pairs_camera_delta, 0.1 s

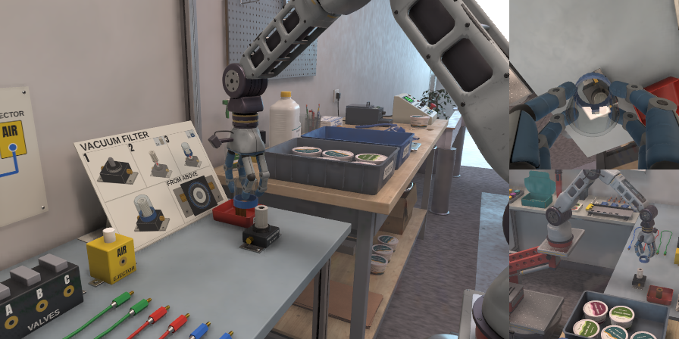R -21 45 916, 0 96 27, -55 -23 80, 40, tips 19 -29 146, 18 27 146, -18 26 146, -18 -29 146. Camera 451, -1 -96 -27

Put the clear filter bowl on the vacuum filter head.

position x=+30 y=-8 z=+34 rotation rx=-0.1 ry=-8.0 rz=-2.8 grip=-15 thumb thumb_x=-1 thumb_y=+29 thumb_z=-12 index index_x=+0 index_y=-43 index_z=-22 middle middle_x=+0 middle_y=-43 middle_z=-22 ring ring_x=+0 ring_y=+45 ring_z=-23
